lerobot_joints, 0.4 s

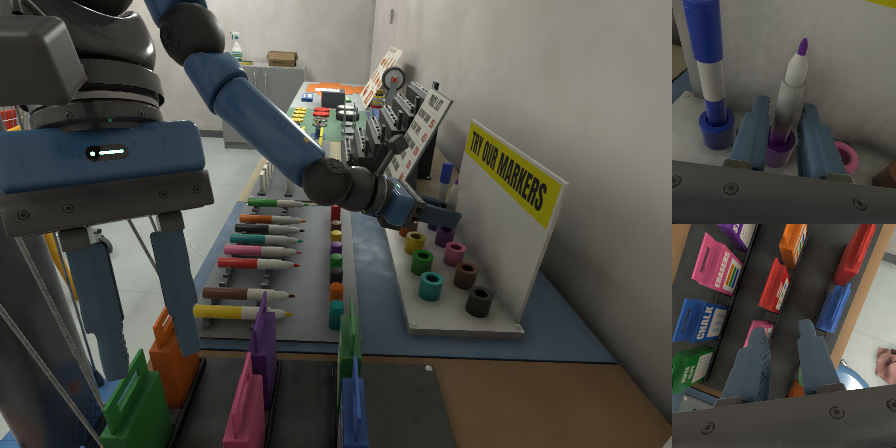R joints 19 -17 130 -16 -93 -143, 352 -379 175, 22 -38 -90, -86 -50 0, 27. L joints -30 21 40 -99 -39 -65, 659 40 67, 94 17 -29, 18 -98 0, 27. Torso joints 802. Base. Camera 453 -544 346, 2 88 -47, 100 0 5
{"right_j1.pos": 19.4, "right_j2.pos": -17.0, "right_j3.pos": 130.2, "right_j4.pos": -16.5, "right_j5.pos": -92.7, "right_j6.pos": -143.4, "right_grip.pos": 29, "left_j1.pos": -30.0, "left_j2.pos": 21.2, "left_j3.pos": 39.9, "left_j4.pos": -99.2, "left_j5.pos": -38.8, "left_j6.pos": -64.6, "left_grip.pos": 29, "t1.pos": 802.4, "forward.pos": 0.0, "left.pos": 0.0, "turn_left.pos": 0.0}

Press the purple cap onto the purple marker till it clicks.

{"right_j1.pos": 19.4, "right_j2.pos": -17.1, "right_j3.pos": 130.3, "right_j4.pos": -16.5, "right_j5.pos": -92.6, "right_j6.pos": -143.4, "right_grip.pos": 29, "left_j1.pos": -32.2, "left_j2.pos": 13.4, "left_j3.pos": 56.3, "left_j4.pos": -82.6, "left_j5.pos": -39.3, "left_j6.pos": -82.8, "left_grip.pos": 29, "t1.pos": 802.4, "forward.pos": -0.1, "left.pos": 0.0, "turn_left.pos": 0.0}
